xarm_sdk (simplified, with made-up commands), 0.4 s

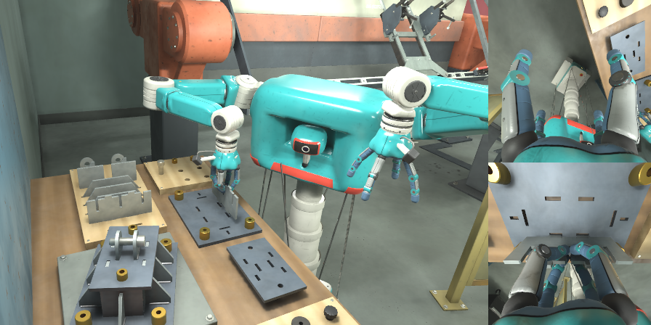R 370 -140 64, -1 0 -100, -97 -23 1, 5, tips 0 -9 122, 9 0 123, 0 10 122, -9 0 123. L 420 287 242, 0 0 -100, 98 -22 0, 126, tips 0 73 123, 73 0 123, 0 -73 123, -73 0 123. Base. Camera 1209 378 616, -79 -43 -43, -51 86 7
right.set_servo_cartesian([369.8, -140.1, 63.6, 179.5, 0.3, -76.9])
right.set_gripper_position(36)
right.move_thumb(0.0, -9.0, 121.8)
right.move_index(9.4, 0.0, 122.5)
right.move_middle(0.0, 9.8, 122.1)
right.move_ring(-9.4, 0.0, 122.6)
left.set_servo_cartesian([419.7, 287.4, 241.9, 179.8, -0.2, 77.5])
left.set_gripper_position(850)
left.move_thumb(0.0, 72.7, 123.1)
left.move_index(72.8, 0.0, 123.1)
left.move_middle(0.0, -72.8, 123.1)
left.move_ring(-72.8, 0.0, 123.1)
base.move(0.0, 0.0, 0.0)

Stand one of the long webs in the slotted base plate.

right.set_servo_cartesian([370.2, -141.0, 55.7, 179.3, 0.4, -77.0])
right.set_gripper_position(0)
right.move_thumb(0.0, 11.0, 107.8)
right.move_index(-20.9, 0.0, 97.1)
right.move_middle(1.0, -19.2, 98.1)
right.move_ring(20.6, 0.0, 97.4)
left.set_servo_cartesian([419.4, 287.4, 242.0, 179.7, -0.2, 77.5])
base.move(0.3, 0.0, 0.0)
